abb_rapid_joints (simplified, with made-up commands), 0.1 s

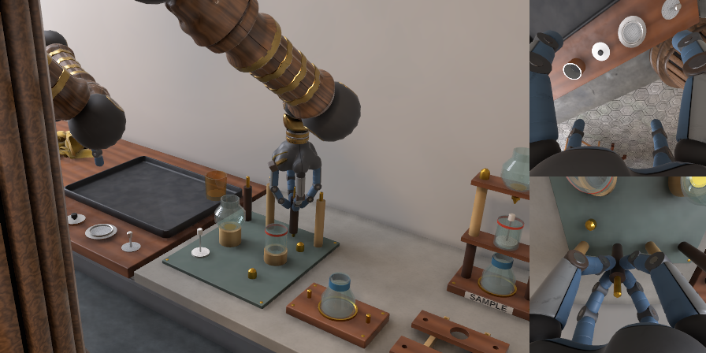R joints 37 51 -84 65 52 -79 0, 754 -253 874, 0 0 -100, 87 50 0, 17, tips 0 -18 177, 17 0 177, 0 19 178, -20 0 178. L joints -54 43 94 112 -44 -103 36, 560 332 995, 0 0 -100, 0 -100 0, 195, tips 0 110 179, 110 0 179, 0 -110 179, -110 0 179. Torso joints 564. Base. Camera -626 -664 1592, 86 31 -41, 35 -94 2
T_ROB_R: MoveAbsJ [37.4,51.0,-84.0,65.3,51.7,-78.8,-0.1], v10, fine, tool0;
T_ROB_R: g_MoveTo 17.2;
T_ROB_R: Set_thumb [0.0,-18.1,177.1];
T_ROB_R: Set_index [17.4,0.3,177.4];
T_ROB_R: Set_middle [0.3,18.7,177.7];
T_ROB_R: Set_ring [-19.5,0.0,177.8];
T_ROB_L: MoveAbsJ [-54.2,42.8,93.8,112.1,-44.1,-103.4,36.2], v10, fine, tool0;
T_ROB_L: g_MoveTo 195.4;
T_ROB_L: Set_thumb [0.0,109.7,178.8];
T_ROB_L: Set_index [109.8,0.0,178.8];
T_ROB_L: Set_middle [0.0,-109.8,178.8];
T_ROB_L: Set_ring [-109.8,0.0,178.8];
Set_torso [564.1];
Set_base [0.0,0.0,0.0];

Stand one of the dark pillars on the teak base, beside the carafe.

T_ROB_R: MoveAbsJ [39.8,51.9,-83.5,70.6,51.7,-82.8,1.3], v300, fine, tool0;
T_ROB_R: g_MoveTo 2.5;
T_ROB_R: Set_thumb [0.0,2.2,163.8];
T_ROB_R: Set_index [-13.9,0.3,155.7];
T_ROB_R: Set_middle [0.3,-12.6,156.2];
T_ROB_R: Set_ring [12.2,0.0,156.2];
T_ROB_L: MoveAbsJ [-54.3,42.8,93.8,112.2,-44.1,-103.4,36.2], v10, fine, tool0;
